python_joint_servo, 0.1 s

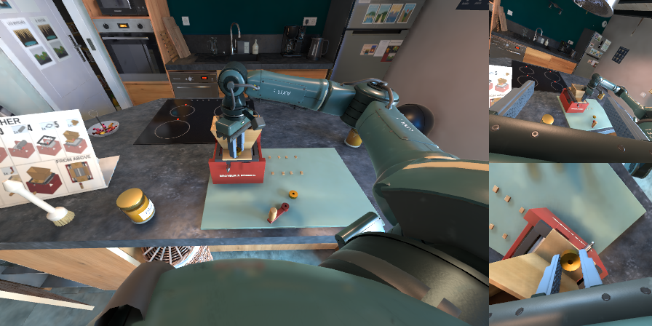R joints 88 46 -81 102 -90 98 -152, 464 -203 163, 0 0 -100, -47 88 0, 28. L joints 20 62 47 105 -53 86 -8, 342 390 476, 58 -81 -7, -78 -58 22, 110. Torso joints 491. Base. Head -28 44. Camera 102 -38 492, 63 -34 -70, -47 -88 0
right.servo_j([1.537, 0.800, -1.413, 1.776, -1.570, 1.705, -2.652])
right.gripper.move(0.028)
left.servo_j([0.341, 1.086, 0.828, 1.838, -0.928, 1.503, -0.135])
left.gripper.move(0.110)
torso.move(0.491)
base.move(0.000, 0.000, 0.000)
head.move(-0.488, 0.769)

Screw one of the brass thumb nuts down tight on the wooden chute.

right.servo_j([1.528, 0.801, -1.417, 1.778, -1.579, 1.696, -2.651])
right.gripper.move(0.017)
